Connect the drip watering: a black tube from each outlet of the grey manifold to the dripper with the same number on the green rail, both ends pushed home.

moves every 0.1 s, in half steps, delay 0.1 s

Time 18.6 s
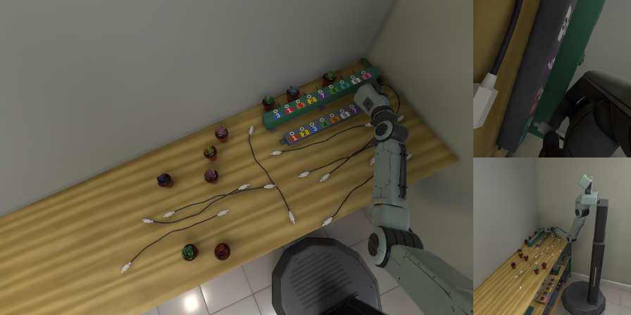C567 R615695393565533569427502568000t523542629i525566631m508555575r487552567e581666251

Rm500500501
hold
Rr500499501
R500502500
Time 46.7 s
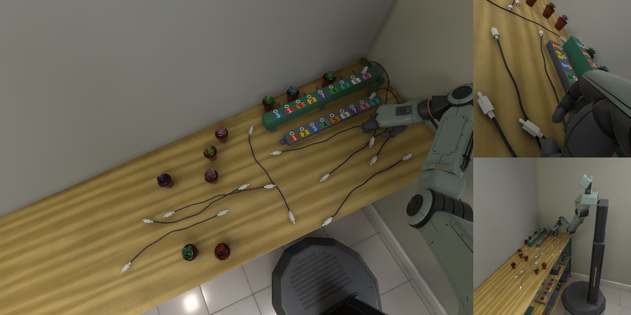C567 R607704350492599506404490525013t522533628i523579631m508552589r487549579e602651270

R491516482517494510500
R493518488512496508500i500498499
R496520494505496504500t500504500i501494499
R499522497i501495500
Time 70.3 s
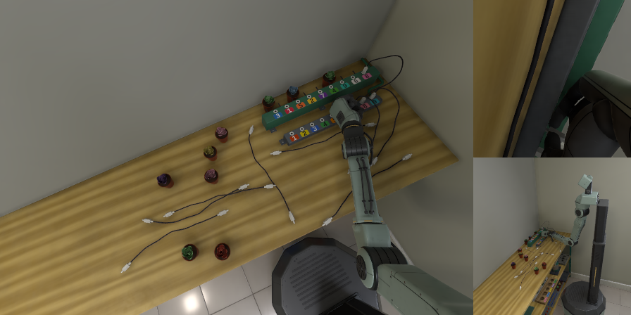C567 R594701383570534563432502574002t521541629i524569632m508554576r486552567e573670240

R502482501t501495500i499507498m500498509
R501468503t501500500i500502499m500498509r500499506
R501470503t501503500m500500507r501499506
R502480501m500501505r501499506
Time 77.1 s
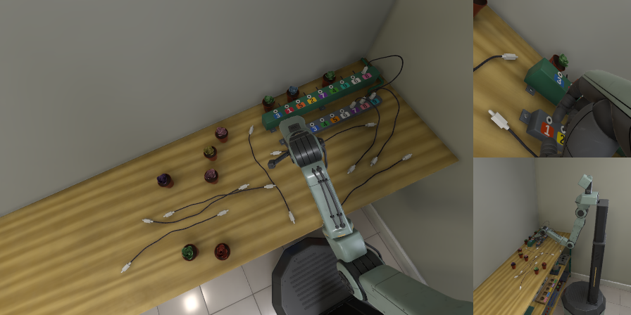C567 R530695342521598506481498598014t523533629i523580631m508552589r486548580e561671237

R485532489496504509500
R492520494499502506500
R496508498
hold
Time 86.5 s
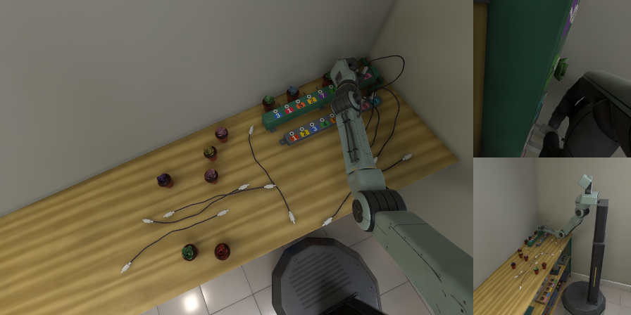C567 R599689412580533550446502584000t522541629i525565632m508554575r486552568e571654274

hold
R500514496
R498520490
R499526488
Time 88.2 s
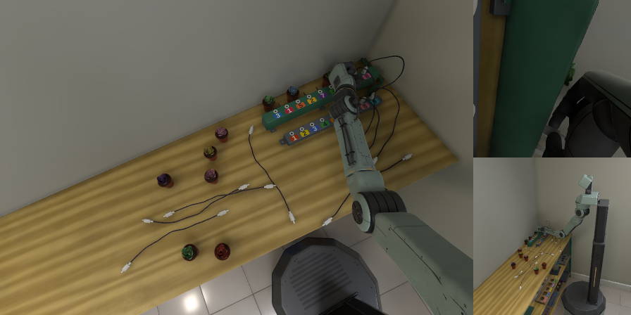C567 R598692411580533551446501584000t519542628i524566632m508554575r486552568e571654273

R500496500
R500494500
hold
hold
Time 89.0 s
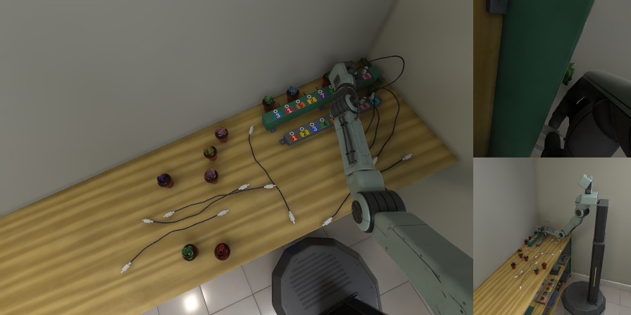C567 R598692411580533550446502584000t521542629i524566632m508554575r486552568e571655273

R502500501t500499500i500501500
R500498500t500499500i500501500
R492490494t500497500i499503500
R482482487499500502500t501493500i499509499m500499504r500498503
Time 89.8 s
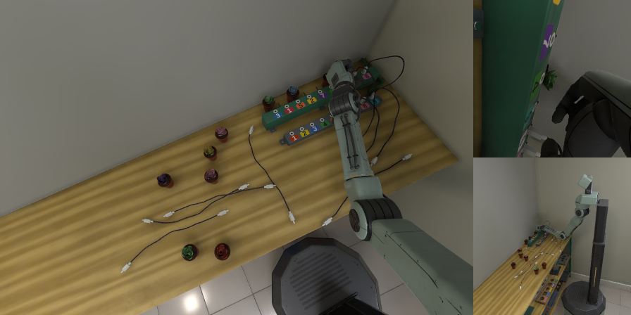C567 R593686407578539550445503583016t522531629i523579630m508553583r486549575e570658269

R489468466479492521500
R491466463475492524500m500500503r500500502
R493470459473490525500t500501500
R498478457473490525500
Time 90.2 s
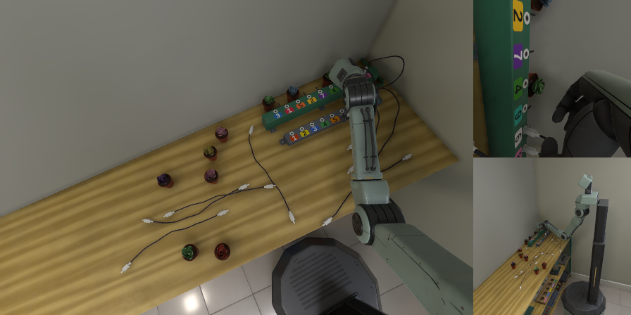C567 R589680399567558547439507579014t522533628i523580630m508553589r486549579e571659266

R505488456473492525500
R511496454473492525500
R513504453472490527500
R518510453470490526500
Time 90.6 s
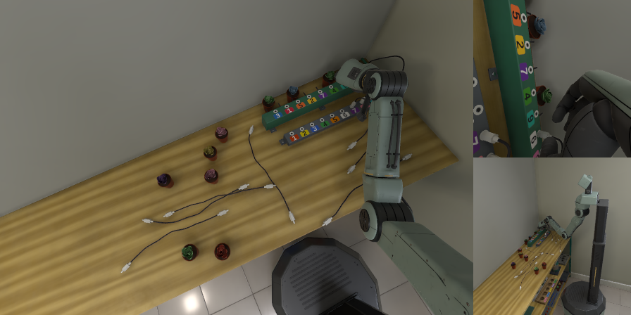C567 R589678388551577538431510572014t522533628i523580630m508553589r486549579e576658267

R520512454470492526500
R520512454470492526500
R520512454473492525500
R520514454473492525500
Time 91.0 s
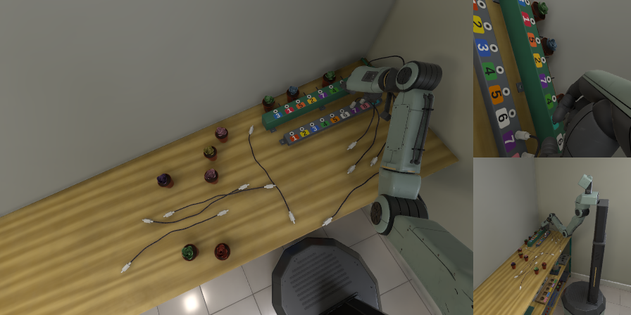C567 R592681377532592524423510563014t522533628i523580630m508553589r486549579e583656270

R520516452470492526500
R520514452470492526500
R518522449472492527500
R518530442473494529500
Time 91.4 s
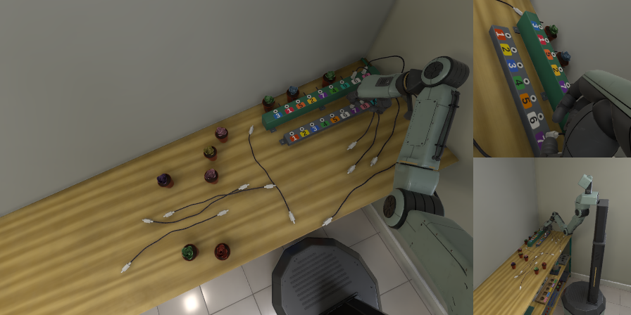C567 R595685366513599506417507556014t522533628i523580630m508553589r486549579e590653272

R516538439476496528500
R514542442477496525500
R509536458480494519500
R504522478482492514500
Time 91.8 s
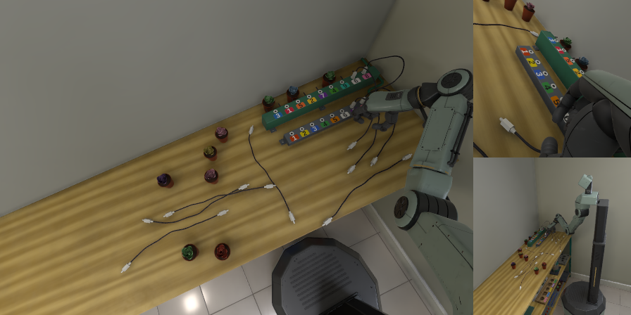C567 R597693352493599489414500551014t522533628i523580630m508553589r486549579e596653270

R502512492486492507500
R500506496489494504500
R499502497492496503500
hold
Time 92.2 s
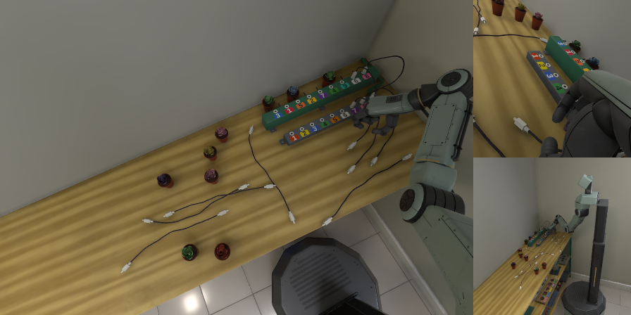C567 R597695350488597479412499547014t522533628i523580630m508553589r486549579e598650273

hold
hold
R499502497501506498500
R500504496501510498500
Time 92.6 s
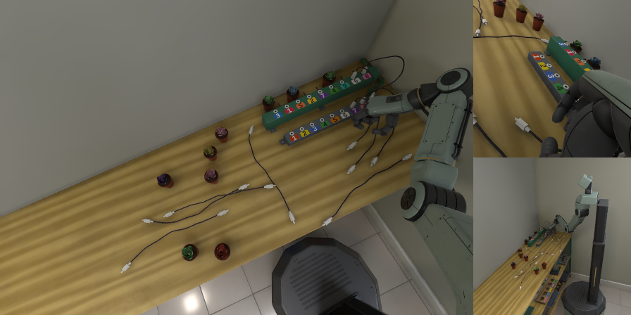C567 R597695350488597478412500547014t522533628i523580630m508553589r486549579e599649274

R500508496502514501500
R498510495502518501500
R497512492500526500500
R497514492500530500500
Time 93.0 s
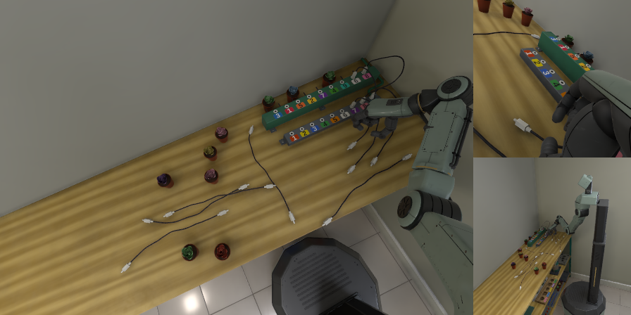C567 R597697349486597481418500558014t522533628i523580630m508553589r486549579e597653270

R498518490500532500500
R498518490500532500500
R497514492500526500500
R498508495500518500500
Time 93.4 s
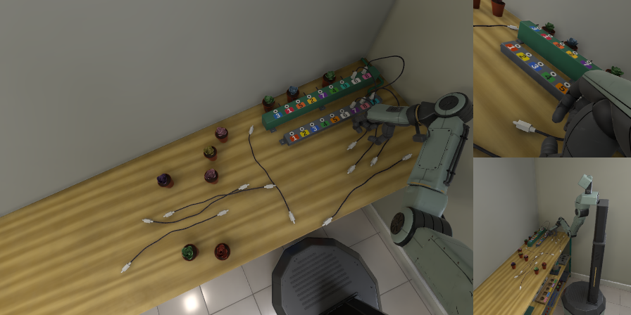C567 R596701347482597484434500576014t522533628i523580630m508553589r486549579e594659261

R498508495500514500500
R499506497500512500500
R499504497
hold
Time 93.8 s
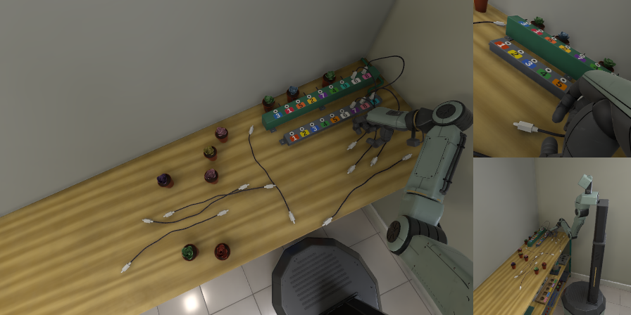C567 R596702346480597486443500582014t522533628i523580630m508553589r486549579e592662256

hold
hold
R495502497503500495500
R491502496507500490500
R486502493510498487500
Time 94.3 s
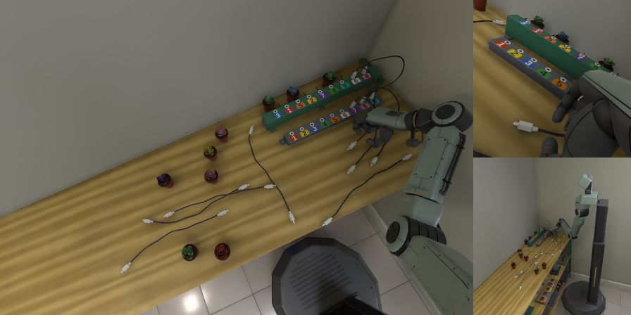C567 R595703346482597487443500582014t522533628i523580630m508553589r486549579e591663255

R484504492512498484500
R480506491514498480500
R478506490516498476500
R478506490516498476500
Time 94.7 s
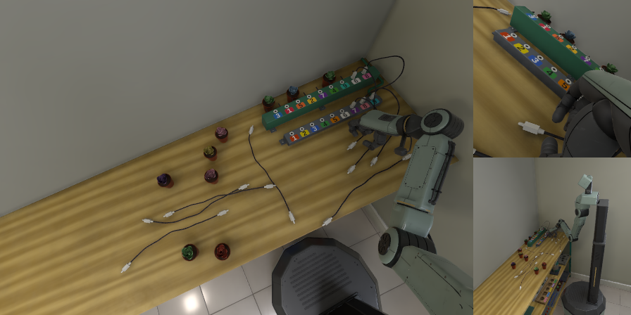C567 R593704345494600496442500581014t522533628i523580630m508553589r486549579e586667248

R482508491514498480500
R486512493511498485500
R491516496509500491500t500501500i500498500
R495520497504500495500t500504500i501495500
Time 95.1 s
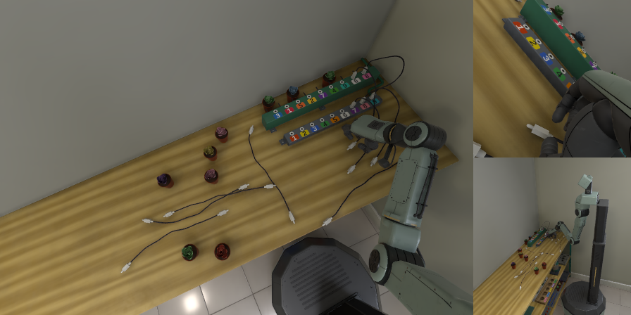C567 R589705343509599506441500580014t522533628i523580630m508553589r486549579e580670240

R498520499t500504500
Ri501495500
R500504500t500502500i500495500
Rt500502500i500495500
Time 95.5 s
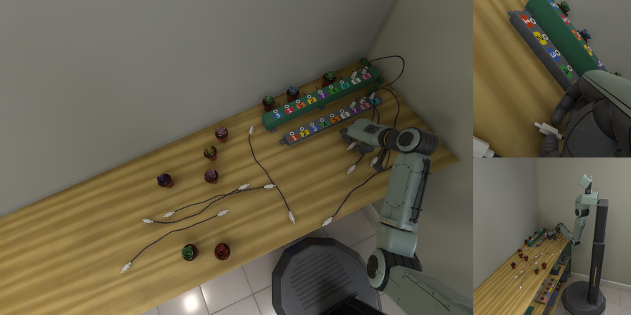C567 R589709343511599508440500580007t522537629i524575630m508553589r486549579e579671237

Ri500495500
Rt500502500i501495500
Rt500503500i501495500
Rt500504500i501495500
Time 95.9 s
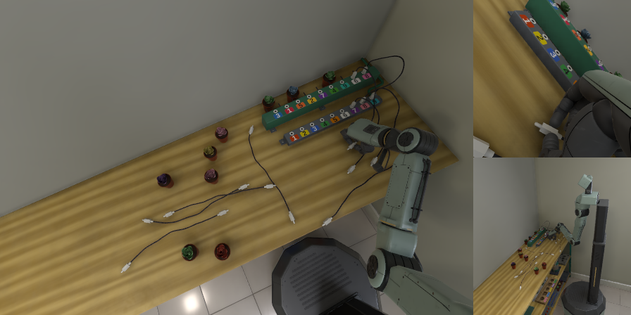C567 R589709343511599508441500580002t523539629i524568631m508553589r486549579e579671237

Rt500503498i500497498
Rm500500498r500500498
Rt501505498i501495498
Ri501495498m500500497r500500497
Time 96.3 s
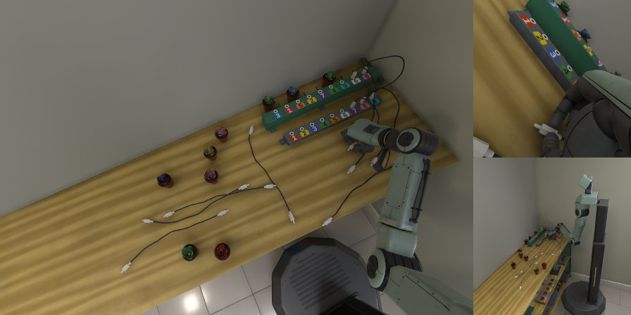C567 R589709343511599508441500580000t522540628i525567631m508553589r486549579e579671237

R500498500
R500492500t501506498i501494497m500500498
R500484500r500500499
R499474502501500498500t500507497i501493496m500500499
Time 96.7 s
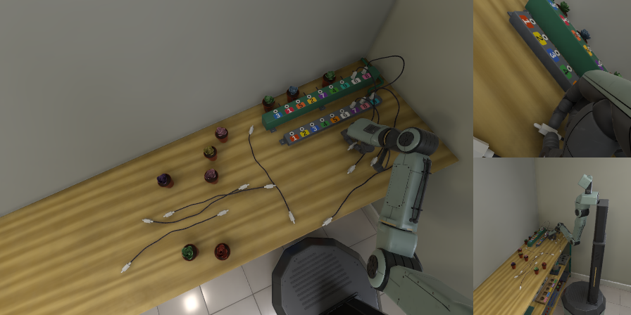C567 R589709343511599508441500580000t523541629i525566631m508553586r486549576e579671237

R498468504503500495500m500500499r500500499
R497462512510498489500t501508496i502492495
R494460522515498483500
R493458530517498477500
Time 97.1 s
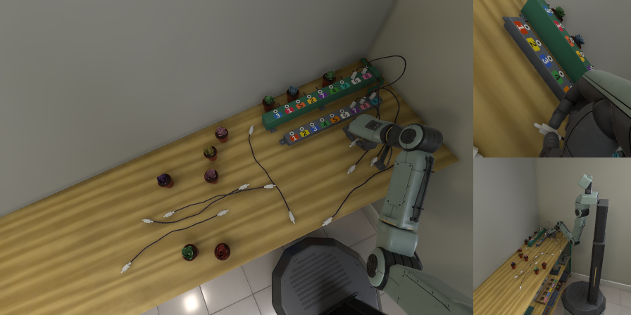C567 R588702345515598512440500580000t522541629i525566631m508553584r486549575e579671238

R491458533521496474500t501510496i501490494m500500499r500501499
R493456534523496471500
R493458534523496471500
R492462536524496472500t501511495i502489494m500500499r500500499
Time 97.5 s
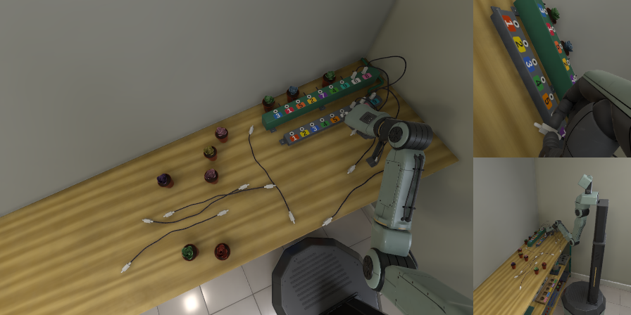C567 R588692352533591526438500579000t523541629i525566631m508553584r486550574e576671238

R492466536524496472500t501512495i502488493
R492474536523496471500
R491482538523496471500t502513494i503487492m500500499r500500499
R490492540524496472500
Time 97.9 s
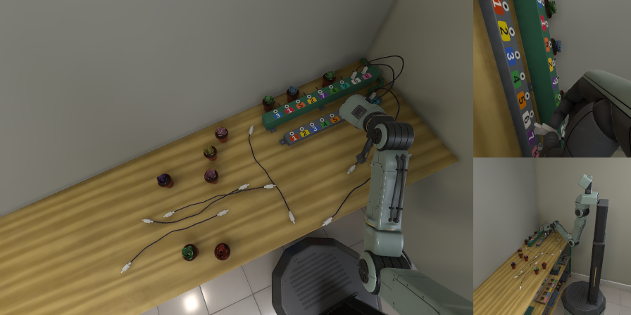C567 R587684361551575542436500577000t523541629i524566631m508553583r486550574e573671237

R491498542524496472500t502514493i503486491m500500498r500500499
R493504543524496472500
R494510541523496471500t501515492i502485490r500500499
R493520539521496474500
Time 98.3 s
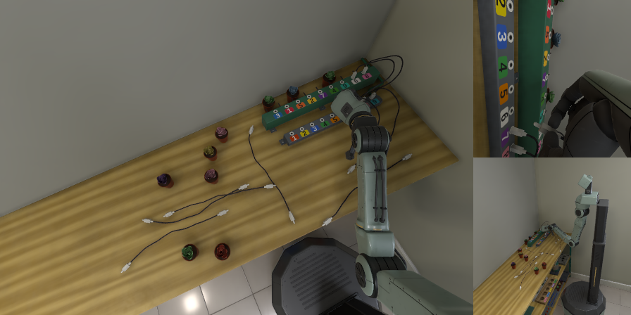C567 R586682371563554555434501575000t523542629i526566632m508553581r486550573e571671236

R493530534519496478500
R496538522514498484500t502516491i504483489m500500499r500501499
R497542512508498493500
R498538504504498497500t502518491i504482488
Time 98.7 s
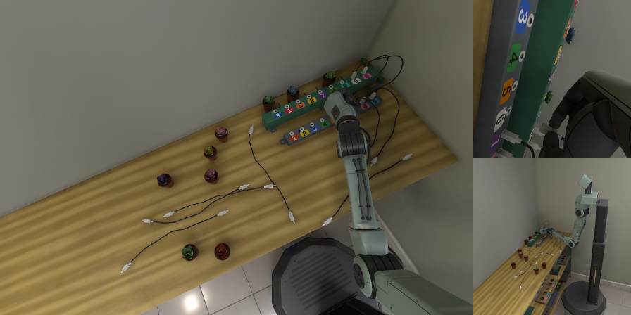C567 R585687379570535562433502574000t523542629i525566631m508553580r486550572e570671236

R500530500
R500516500
R500506500t502519490i504481487m500501499r500500499
hold
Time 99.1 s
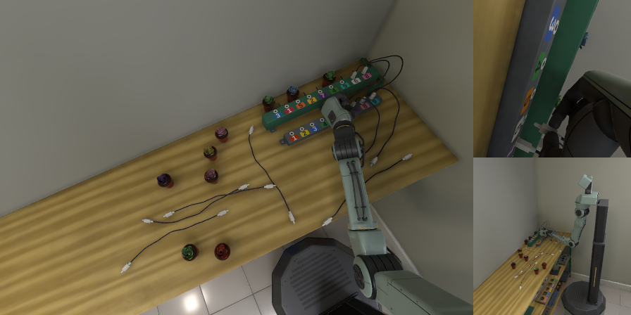C567 R584693379570533563432502574000t523542629i525566632m508553580r486551571e570671236

Rt502520489i504480486m500500499r500500499
hold
Rt502521488i504479485m500500499r500500499
hold
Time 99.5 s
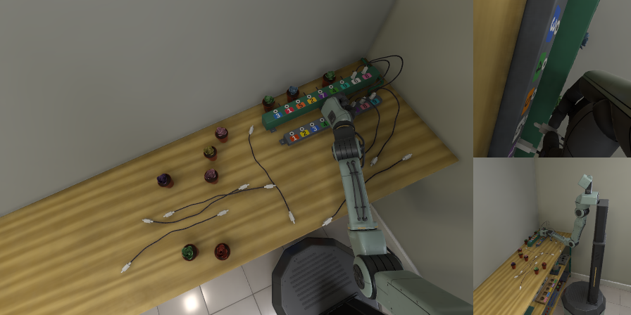C567 R584693379570533563432502574000t523542629i525566632m508553579r486551570e570671236

Rt503522487i505478484m500500499r500501499
hold
hold
Rt503524486i506477483m500501499r500500499
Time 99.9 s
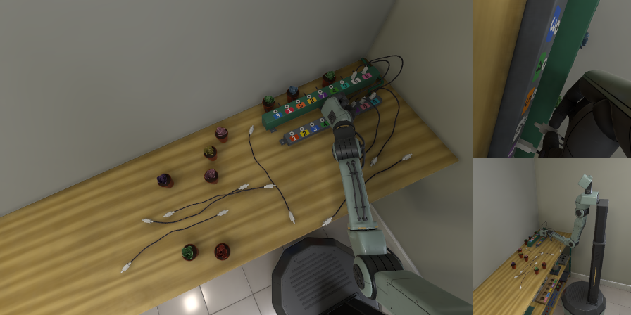C567 R584693379570533563432502574000t523542629i525566631m508554577r486551568e570671236

hold
Ri506476482m500500499
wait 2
R502510501
R502520501
R502520501
R499514502
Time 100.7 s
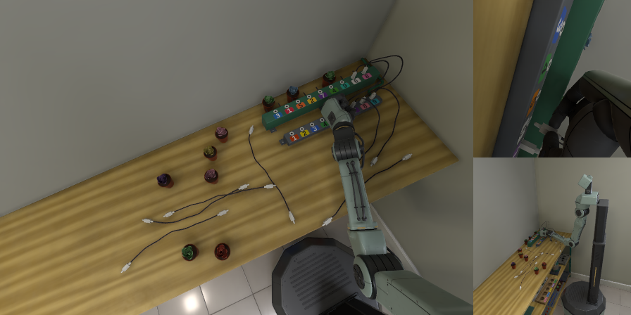C567 R585695379570533563432502574000t523542629i525566631m508554576r486551568e570671236

R500512500
R500510500
R500510500
R500506500
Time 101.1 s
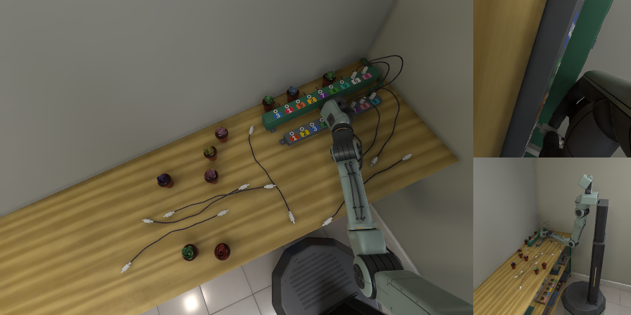C567 R585698379570533563432502574000t523542629i525566631m508554576r486551568e570671236

R500506500498500499500
hold
hold
R500512496
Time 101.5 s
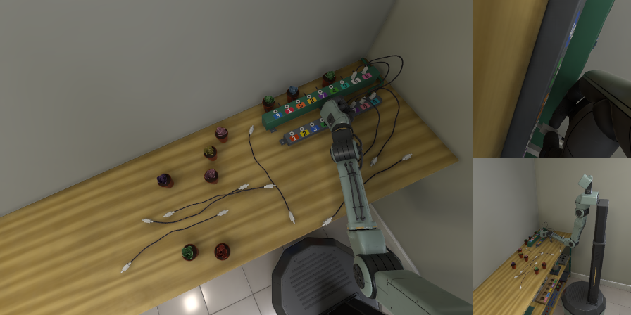C567 R585698380570533563432502574000t523542629i525566632m508554576r486551568e570671236

R501518494
R500522491
R502528490
R503532493
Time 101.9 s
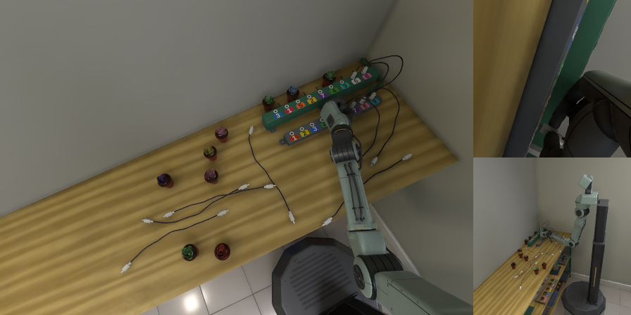C567 R584699379570533564432502574000t522542629i524566632m508554576r486551568e570671236

R504536491
R504534491
R506540492
hold
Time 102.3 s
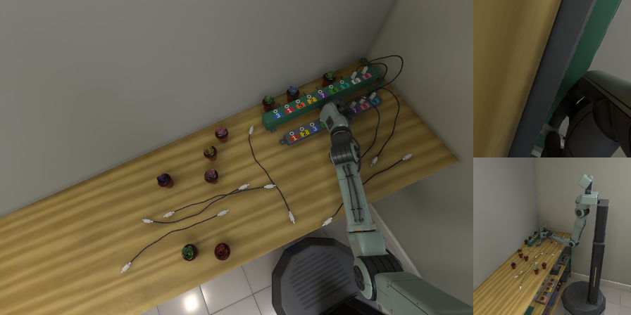C567 R584700379570532564432501573000t521543629i524567632m508554576r486551568e570671236

hold
hold
hold
R504522495
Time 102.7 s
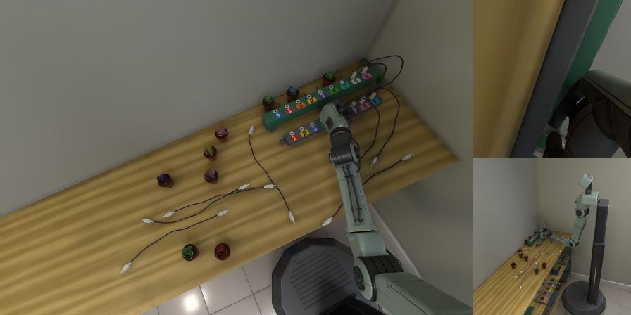C567 R584701379570532564432500573000t519543628i524567632m508554576r486551568e570671236

R504510497
R503502499
R502494501
hold
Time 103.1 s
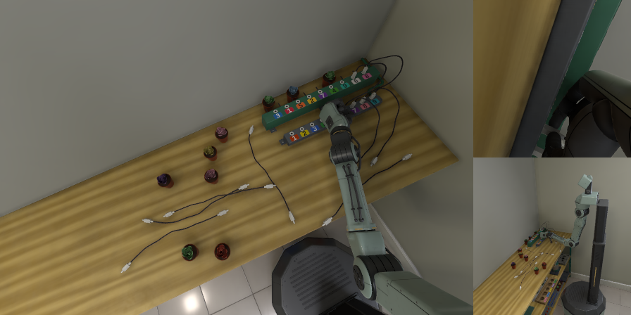C567 R584700379570533563432502574000t520543628i524567632m508554576r486551568e570672235

R501496498t505524486m500500499
R501496498
hold
Rt503518489i504481487
R501498498t501507497i501493496
R502500501t500499500i499500500
Ri500501500
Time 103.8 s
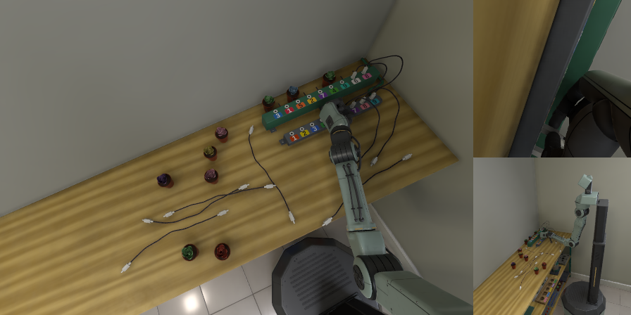C567 R584700379570533563432502574000t521542629i524567632m508554575r486551568e570672235

R502500501t500499500i500501500
Rt500499500i500501500
R500498500t500497500i500503500
R493490492t501492500i499509499m500499504r500499503
R485482484499500502500t501490500i498512498m500499507r500499506
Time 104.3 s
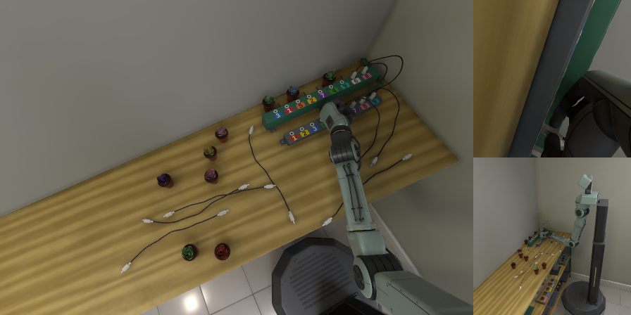C567 R584700379570533563432502574003t521539629i524570632m508554576r486551568e570671236

R482472478496500505500t501493501i499509499m500500507r500499506
R483462474492500507500t501498500i500503499m499500507r500499506
R489450471487500514500t501501500m499500507r500499505
R497440468480500519500t500502500i500499500r500499505
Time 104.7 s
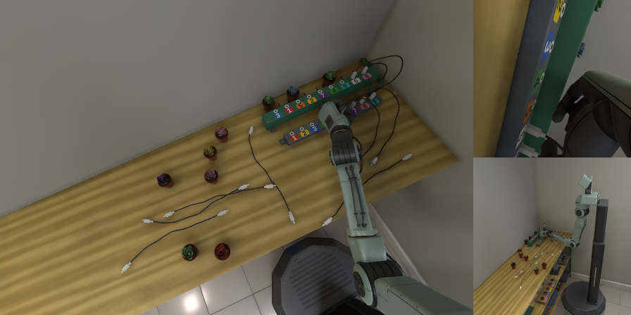C567 R580693373568539562432503573015t522532629i523580630m508553585r486549576e570672232

R502436468475498524500m500500503
R505440465475498526500t500501500
R512454466475500526500
R520468467472500527500
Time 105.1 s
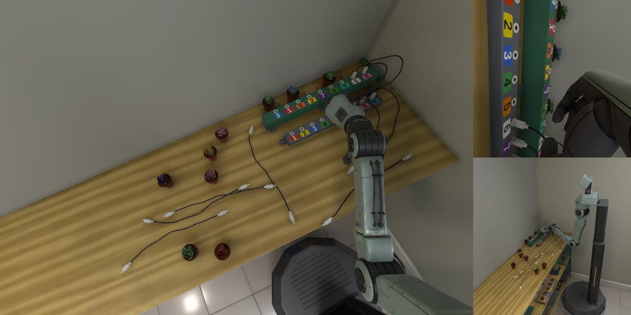C567 R580681365558561554430503572013t522533629i523580631m508552589r486549580e571672234

R528482469472498527500
R535494468472498527500
R539504470473500525500
R540510470473500525500
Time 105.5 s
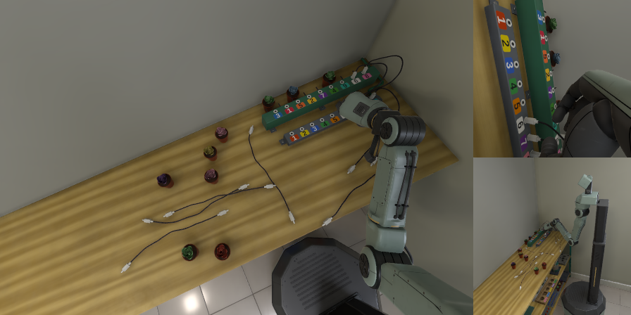C567 R585678357544580541428503570013t522534629i523580631m508552589r486549580e574670240

R543514470472500527500
R542512471472500527500
R540512470472500527500
R541512469472498527500
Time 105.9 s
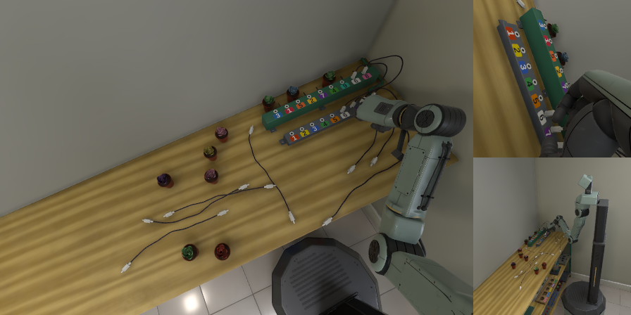C567 R593682350526593524427503568013t522534629i523580631m508552589r486549580e581668247

R544516468474500527500
R546524464476502526500
R546540460478504527500
R546554455479504530500
